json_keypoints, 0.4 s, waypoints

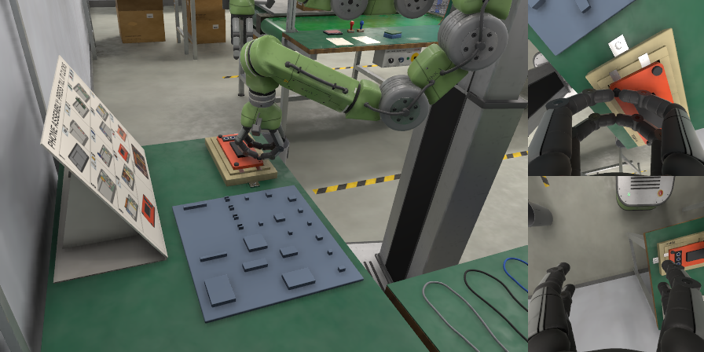R 472 -241 213, 0 0 -100, 0 100 0, 126, tips 18 -74 147, 18 74 147, -18 74 147, -18 -74 147. L 442 79 39, -4 -12 -99, 96 -28 0, 5, tips 18 11 131, 18 -10 131, -18 -7 130, -18 7 130. Camera 558 938 537, -12 -83 -54, -99 12 5
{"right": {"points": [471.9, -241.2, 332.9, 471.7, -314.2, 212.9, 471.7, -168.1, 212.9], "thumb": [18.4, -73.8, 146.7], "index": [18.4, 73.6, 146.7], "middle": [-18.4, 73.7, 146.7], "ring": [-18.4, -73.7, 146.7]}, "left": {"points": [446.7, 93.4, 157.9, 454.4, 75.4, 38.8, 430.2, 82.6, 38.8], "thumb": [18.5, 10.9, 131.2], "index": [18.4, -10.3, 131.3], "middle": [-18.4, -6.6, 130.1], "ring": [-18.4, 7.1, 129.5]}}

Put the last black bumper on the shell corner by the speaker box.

{"right": {"points": [471.9, -241.0, 333.0, 471.7, -314.0, 212.9, 471.6, -167.9, 213.0]}, "left": {"points": [447.4, 99.5, 153.0, 451.3, 77.6, 34.7, 432.1, 83.3, 34.7], "thumb": [18.5, 8.3, 129.8], "index": [18.4, -6.7, 129.5], "middle": [-18.4, -5.2, 129.6], "ring": [-18.4, 6.0, 128.9]}}
